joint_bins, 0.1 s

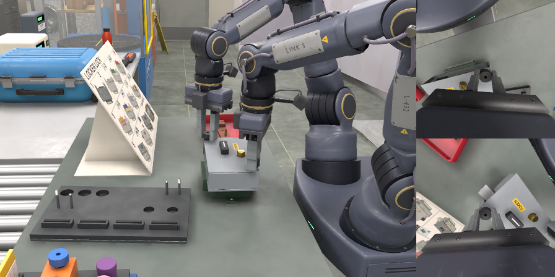R joints -34 22 -11 100 -15 67 163, 413 -92 105, 0 0 -100, -75 66 0, 25. L joints -8 16 32 114 -26 68 -150, 329 70 103, 0 0 -100, 39 92 0, 27. Torso joints 442. Base. Camera 515 888 505, -10 -92 -39, -100 10 2

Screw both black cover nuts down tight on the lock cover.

128 128 128 128 128 128 128 84 128 128 128 128 128 128 128 96 128 128 128 128
